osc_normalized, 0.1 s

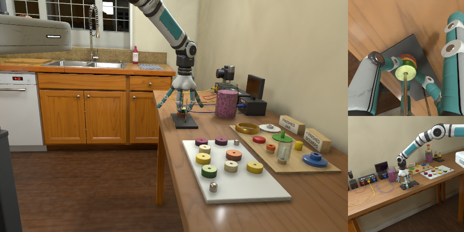R 429 596 48, 0 0 -100, 44 -90 0, 31, tips 0 -24 145, 100 -32 140, 13 19 146, -14 19 146, -100 -32 140. Camera 624 -451 341, -21 93 -30, 97 23 5

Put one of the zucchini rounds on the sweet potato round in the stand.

[0.002, 0.001, 0.009, 0.000, 0.000, 0.000, 0.78, 0.000, -0.031, 0.013, 0.000, 0.000, 0.000, 0.022, 0.025, 0.013, -0.022, 0.022, 0.013, 0.000, 0.000, 0.000]
